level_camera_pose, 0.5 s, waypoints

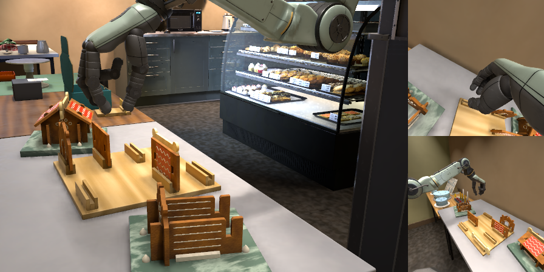R -147 149 693, -1 100 -1, -96 -1 -29, 18, tips 20 37 149, 31 75 150, 8 75 150, -13 49 80. Camera 371, 0 29 96, 100 -1 0
R463537423499600499404499471018t500500500i500500500m500500500r500500500

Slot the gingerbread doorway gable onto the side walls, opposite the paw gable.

R436544460500600500409500459018
